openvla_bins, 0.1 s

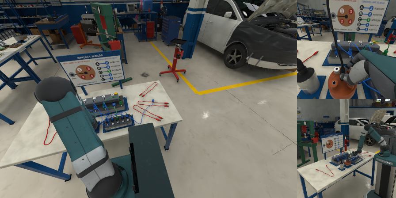R -479 179 835, -61 53 60, 6 -71 70, 2, tips 16 35 123, 16 58 125, 7 45 63. Base. Head -103 45. Camera 1628, 0 -71 -71

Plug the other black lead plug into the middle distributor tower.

128 129 129 128 128 128 0 128 128 128 128 128 128 128 128 128 128 128 128 128 128
